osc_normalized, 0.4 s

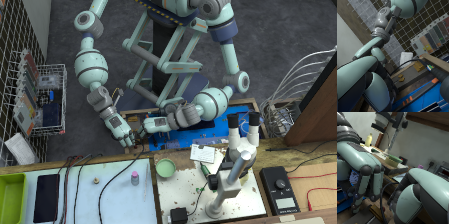R 596 263 41, -2 43 -90, 37 84 39, 0, tips 21 44 80, 17 46 124, 6 44 74, -10 40 66. L 529 260 17, 30 -30 -91, -65 63 -42, 0, tips 21 -43 80, 18 -43 123, 6 -44 74, -10 -40 66. Camera 1011 662 1103, -48 -29 -83, -59 80 6

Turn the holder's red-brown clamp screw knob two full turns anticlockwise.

[0.002, -0.006, -0.029, 0.000, 0.000, 0.000, 1.00, 0.000, 0.000, 0.000, 0.000, 0.000, 0.000, 0.000, 0.000, 0.000, 0.000, 0.000, 0.000, 0.000, -0.002, 0.001, 0.000, 0.000, 0.000, 1.00, 0.000, 0.000, 0.000, 0.002, -0.004, -0.003, 0.000, 0.000, 0.000, 0.000, 0.000, 0.000]
